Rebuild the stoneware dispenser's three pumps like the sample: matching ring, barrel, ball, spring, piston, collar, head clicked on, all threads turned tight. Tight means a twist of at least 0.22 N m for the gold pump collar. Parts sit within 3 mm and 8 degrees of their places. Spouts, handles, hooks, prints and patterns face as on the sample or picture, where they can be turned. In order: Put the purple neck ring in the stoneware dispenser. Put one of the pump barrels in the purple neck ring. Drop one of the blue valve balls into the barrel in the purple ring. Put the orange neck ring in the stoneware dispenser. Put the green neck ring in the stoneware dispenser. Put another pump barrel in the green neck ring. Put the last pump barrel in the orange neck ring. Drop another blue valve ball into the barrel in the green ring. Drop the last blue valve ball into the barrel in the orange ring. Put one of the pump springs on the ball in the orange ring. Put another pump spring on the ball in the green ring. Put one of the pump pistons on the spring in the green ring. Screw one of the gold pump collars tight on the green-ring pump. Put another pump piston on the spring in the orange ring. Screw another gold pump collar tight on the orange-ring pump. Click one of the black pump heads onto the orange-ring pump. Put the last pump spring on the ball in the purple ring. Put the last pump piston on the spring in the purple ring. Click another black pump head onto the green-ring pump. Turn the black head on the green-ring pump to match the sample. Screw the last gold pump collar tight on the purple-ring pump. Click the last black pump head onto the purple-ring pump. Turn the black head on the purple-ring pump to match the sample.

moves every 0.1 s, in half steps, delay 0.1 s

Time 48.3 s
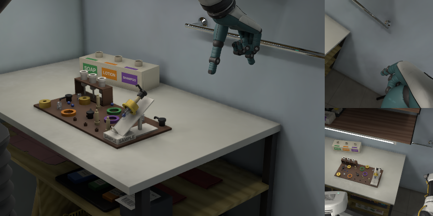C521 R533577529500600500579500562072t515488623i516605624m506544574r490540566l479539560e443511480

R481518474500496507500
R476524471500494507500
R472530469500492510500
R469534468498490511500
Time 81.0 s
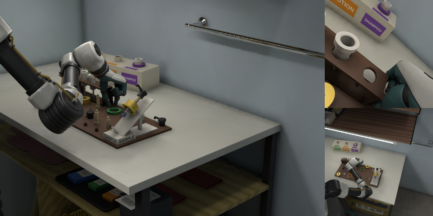C521 R452659695500600501570499571007t515531625i515563625m506544574r490540566l479539560e426631599

Rt500506500i501495500
Rt500507499i500495500
Rt500507499i500495500
Ri501495500
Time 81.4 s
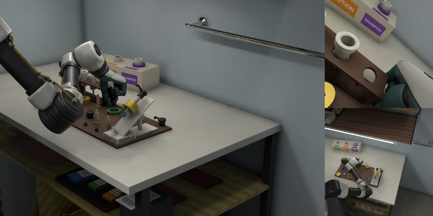C521 R452659695500600500570499571000t515537625i516556626m506544574r490540566l479539560e426631599

Rt500504500i501495500
R497500500t500503500
R497498500t500502499i500495498
R497492500t500507498i501490497m500500497r500501498l500500498
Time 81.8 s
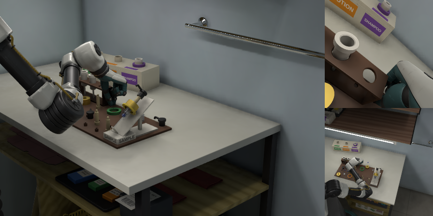C521 R452659695501600501570499571000t515541625i517553626m506544574r490540566l479539560e425631599

R497478500r500500497l501500497
R497454500t501508498m500500497
R501434504m500500497r500500497l501501497
R511418514m500500497r500500497
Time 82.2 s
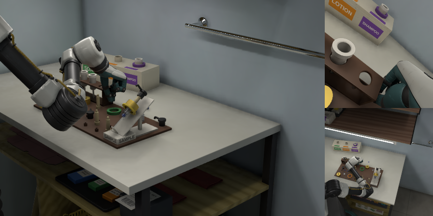C521 R452653695500600500570499571000t515541625i517551625m506544571r490540563l479539557e428629599

R527418533m500500497r500500497l500500498
R547430557m500500497r500501497l500500498
R559448576m500500497l500501498
R561460586t501505499i501495499m500500499l500501499
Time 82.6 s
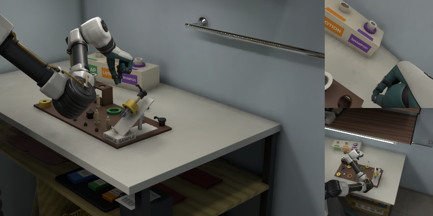C521 R459639703500600500570500571000t515541625i517551625m506544567r490541559l479540554e433624608

R556464593i501496499m500500501r499501501l500500501
R550466598t500504498i501497499m500500502r500500502
R538470601t500504498i500498499m500500503r500500503l500499502
R527472607l501500502
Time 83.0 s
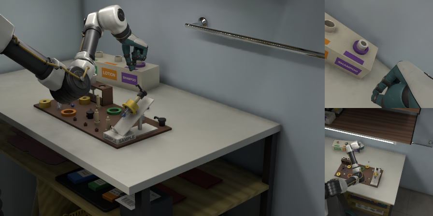C521 R470633721499600500570500571000t515540625i517551625m506544568r490541560l478540555e426623636

R516476610t500504499i500499500m500500502r500500502
R506478610t500504499i500501500m500500502r500499502l500500502
R497482604m500500502r500499502
R494488586t501506498i501497499m500500501r500500501
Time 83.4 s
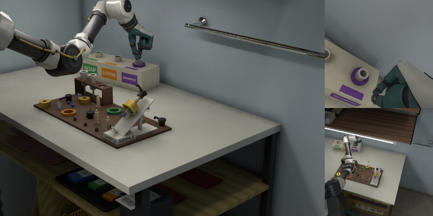C521 R474629743499600500570501571000t515539625i517551625m506544571r490541563l479540557e417611660

R494496566t500504499i501500500
R496508538t500503499m500500501
R496514515r500500501l501500501
R497512502
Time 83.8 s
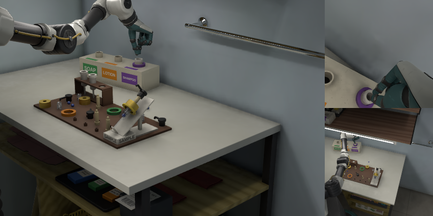C521 R473628754500600500570500571000t515539625i518550625m506544571r490541564l478540557e411597672

R498504497
hold
hold
hold
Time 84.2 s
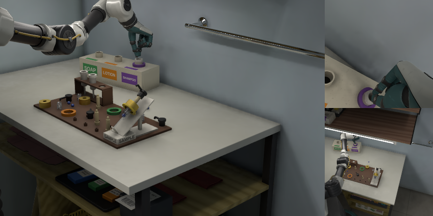C521 R473631755500600500570500571000t515539625i518550625m506544572r490541565l479540558e411598673

hold
R496494495
R498494494
hold
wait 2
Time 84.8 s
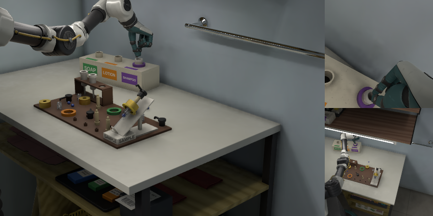C521 R473630755500600500570499571000t515538625i518550625m506544572r490541565l479540558e411598672

hold
hold
hold
hold
hold
hold
hold
hold
hold
Ri500501500
hold
hold
Rt500503499
hold
hold
hold
hold
hold
hold
hold
hold
hold
hold
hold
hold
hold
hold
hold
hold
hold
hold
Ri500502500
Rt500503499
hold
hold
hold
Ri500501500
hold
hold
Rr500500499
hold
Rl500500499
hold
hold
hold
hold
hold
hold
hold
hold
hold
hold
hold
hold
hold
Ri500502500
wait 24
Rt500503498
hold
Ri500501500
Rt500505498i500500499m500500498r500500499l500500499
R496496495t500505499
R499494486t500500499i499505501m500500499r499500500l500499500
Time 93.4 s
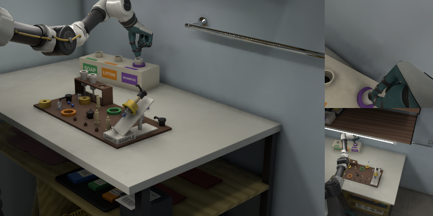C521 R473630755500600500570499571000t515538624i518549625m506544572r490541563l479540557e411598672

R502492469500502500500t500493500i499513501m500500502r500500502l500500502
R505490446500506500500t500489500i498519502m500500504r500500502
R507488425500510500500t500491501i498513500r500500502l500500502
R513490406500512500500r500500502
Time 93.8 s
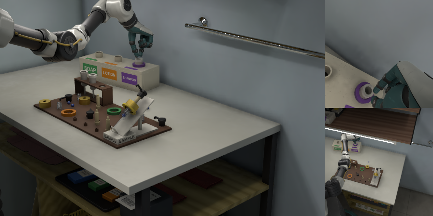C521 R474630750501600500571499570003t515533624i517559626m506544573r490541564l479539558e413604668

R514494395500514500500t500499500
R516504391500516500500t500501500
R516516391498518501500i499500500
R515528392498518501500t500501500
